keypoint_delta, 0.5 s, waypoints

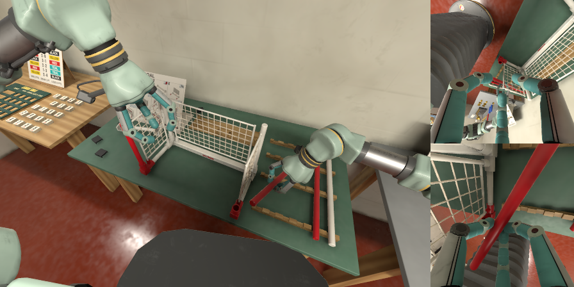R 211 547 322, -37 93 1, 59 24 -77, 12, tips 0 -24 147, 8 6 142, -5 7 143. L -132 270 305, 29 96 -2, -52 17 83, 40, tips 0 28 146, 24 -14 146, -25 -14 146. Base. Head 8 46. Camera 715, 0 72 69, 100 0 0

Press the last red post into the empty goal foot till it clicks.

R485406449431446499396436509t500524488i495486494m506481491 L598476470565482500558465500i500500500m500500500 B500500500
